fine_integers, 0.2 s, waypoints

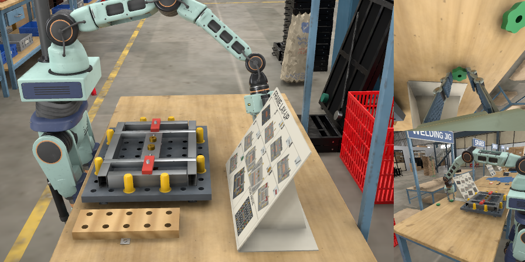R 704 -182 852, 15 -34 -93, 91 42 0, 42. Base. Camera 465 -1492 1523, 0 91 -42, 100 -1 -2
70387,-18188,85203,15177,23629,-2957,4187,0,0,0

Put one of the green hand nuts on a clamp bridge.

70388,-18186,85240,15120,23632,-2915,3081,30,32,0
